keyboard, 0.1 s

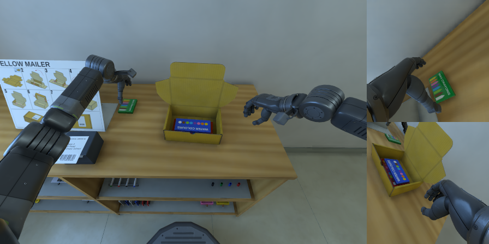R 257 433 397, -9 98 15, -49 -17 86, 26, tips 15 26 124, 21 67 125, 4 68 126, -12 68 121, -28 70 109. L -283 479 605, -7 100 0, -4 0 -100, 96, tips 15 22 117, 21 -116 118, 4 -116 120, -13 -116 116, -28 -111 98. Base. Head 0 47. Camera 571, 0 75 66, 100 0 0

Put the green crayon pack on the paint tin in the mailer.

L> f1
